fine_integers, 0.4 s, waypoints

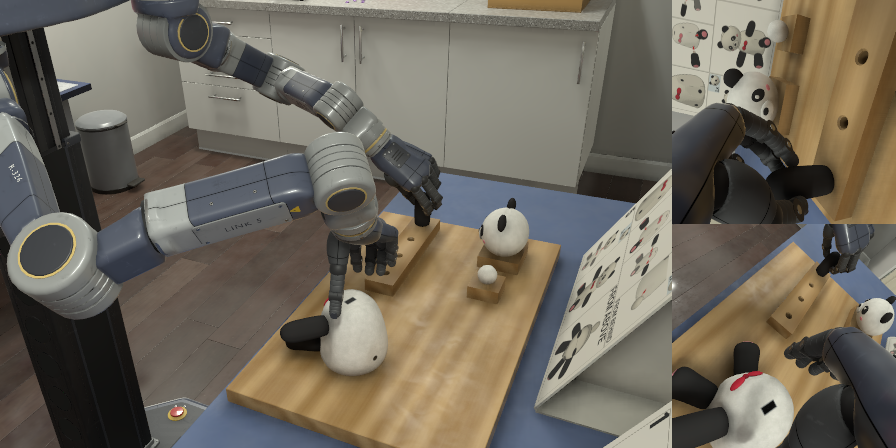R 536 -56 150, -4 -7 -100, -13 99 -7, 96, tips 16 -13 123, 22 106 124, 4 106 125, -12 106 122, -28 103 103. L 508 316 92, 23 49 -84, -91 42 0, 24, tips 15 -25 125, 24 -65 125, 6 -63 126, -10 -40 66, -21 -39 60. Base. Camera 861 -716 654, -40 78 -48, 90 44 -4
53622,-5553,15049,2049,-30851,1104,9600,1560,-1292,12274,2155,10629,12403,406,10639,12507,-1250,10559,12177,-2786,10277,10315,50837,31641,9179,-14100,22206,4170,2390,1508,-2498,12508,2371,-6464,12506,637,-6311,12614,-967,-4002,6576,-2132,-3866,5992,0,0,0

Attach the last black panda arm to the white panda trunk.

53247,-5302,15570,-9044,-29715,733,9600,1568,-1352,12272,2150,10662,12406,409,10661,12504,-1246,10664,12179,-2836,10445,10239,50839,31588,9180,-14099,22207,4188,554,1712,-4842,11789,2234,-5427,12255,542,-5495,12191,-967,-4041,6163,-2032,-3958,5576,-7,-3,-4
